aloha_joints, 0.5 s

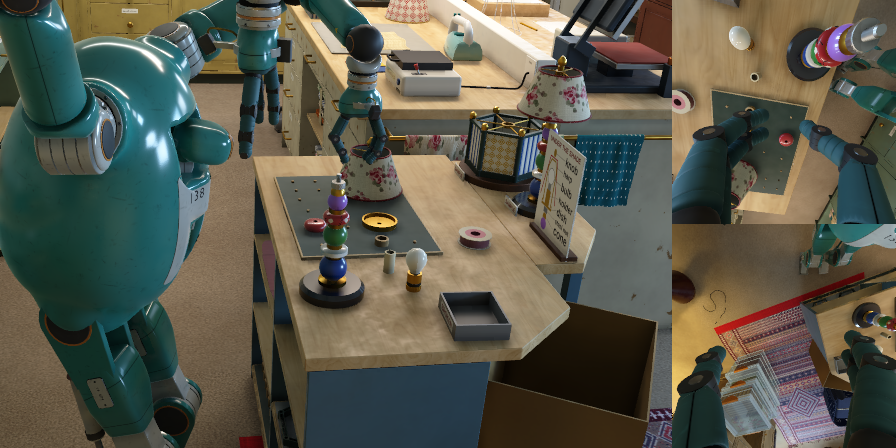R joints 14 147 13 103 -31 90 112, 308 -315 1248, 0 0 -100, 0 100 0, 126, tips 0 -75 146, 12 74 147, -12 74 147. L joints 113 73 -99 113 -71 76 -97, 415 220 1025, 0 0 -100, -90 -43 0, 34, tips 0 26 145, 12 -24 147, -12 -25 147. Torso joints 483. Base. Camera 530 -1464 1651, -8 90 -42, 99 12 6
[1.979, 1.275, -1.730, 1.973, -1.244, 1.323, -1.694, 0.27, 0.000, 0.026, 0.145, 0.012, -0.024, 0.147, -0.012, -0.025, 0.147, 0.237, 2.568, 0.226, 1.804, -0.536, 1.579, 1.955, 1.00, 0.000, -0.075, 0.146, 0.012, 0.074, 0.147, -0.012, 0.074, 0.147, 0.483, 0.000, 0.000, 0.000]

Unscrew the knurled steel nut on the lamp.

[2.010, 1.101, -1.575, 1.968, -1.187, 1.405, -2.425, 0.27, 0.000, 0.027, 0.145, 0.012, -0.024, 0.147, -0.012, -0.025, 0.147, 0.239, 2.567, 0.226, 1.805, -0.536, 1.579, 1.955, 1.00, 0.000, -0.075, 0.146, 0.012, 0.074, 0.147, -0.012, 0.074, 0.147, 0.483, 0.000, 0.000, 0.000]
